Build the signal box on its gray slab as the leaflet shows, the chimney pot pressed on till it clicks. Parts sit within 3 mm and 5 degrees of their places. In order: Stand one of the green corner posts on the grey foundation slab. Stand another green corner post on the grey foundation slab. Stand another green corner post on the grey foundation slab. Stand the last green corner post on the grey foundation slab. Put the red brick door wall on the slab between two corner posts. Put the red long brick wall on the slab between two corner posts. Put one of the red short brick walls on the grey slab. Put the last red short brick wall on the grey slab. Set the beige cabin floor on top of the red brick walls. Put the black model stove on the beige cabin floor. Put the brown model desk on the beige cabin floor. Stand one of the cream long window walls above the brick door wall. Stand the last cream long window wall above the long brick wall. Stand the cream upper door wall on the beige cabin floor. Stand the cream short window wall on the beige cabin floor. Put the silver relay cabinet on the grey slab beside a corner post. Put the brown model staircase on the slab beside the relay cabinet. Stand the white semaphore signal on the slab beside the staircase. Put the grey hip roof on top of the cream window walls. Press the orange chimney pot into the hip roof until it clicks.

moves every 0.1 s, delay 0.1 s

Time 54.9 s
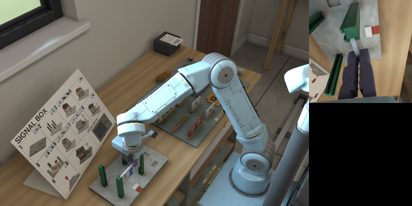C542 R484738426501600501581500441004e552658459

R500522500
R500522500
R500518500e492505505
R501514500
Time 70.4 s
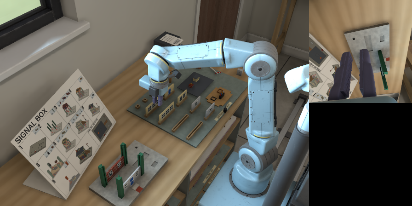C542 R509713480500600499580500440013e585647456

R533522536
R533523536501501500500
R534522536
R534522536
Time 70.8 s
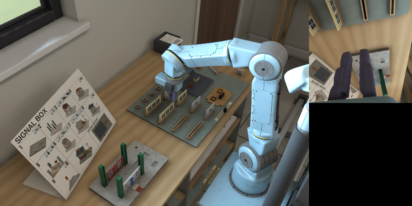C542 R526723497500600500579500439013e590646455

R534523537
R534523537
R534523536
R532523534
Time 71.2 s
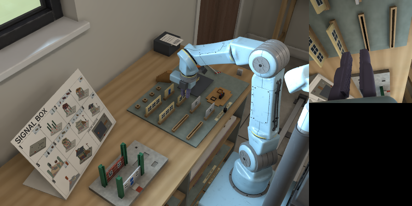C542 R540732511500600500579500439013e591646459

R530523532500501500500
R520521522
R510517511
R504510504
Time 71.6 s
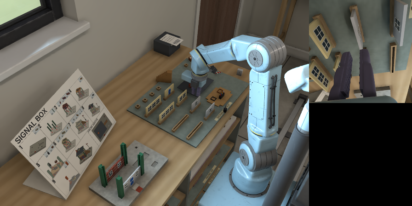C542 R552742523499600499579500438013e591648467

hold
hold
hold
R500507500
